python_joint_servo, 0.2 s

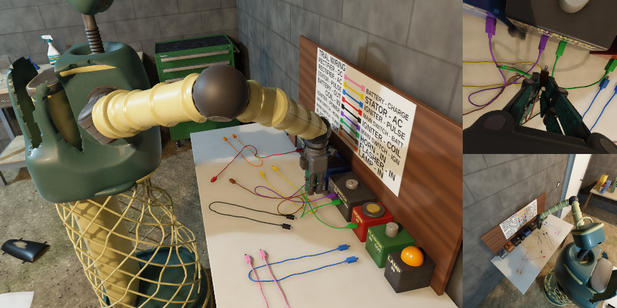R joints 121 46 36 106 -74 -56 43, 717 -319 110, -1 1 -100, 2 -100 -1, 13. Torso joints 705. Base. Camera 355 -1246 850, 8 86 -51, 99 -14 -9
arm.servo_j([2.112, 0.803, 0.625, 1.847, -1.299, -0.977, 0.758])
arm.gripper.move(0.013)
torso.move(0.705)
base.move(0.000, 0.000, 0.000)

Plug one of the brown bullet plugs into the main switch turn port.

arm.servo_j([2.052, 0.833, 0.605, 1.767, -1.318, -0.942, 0.671])
arm.gripper.move(0.000)
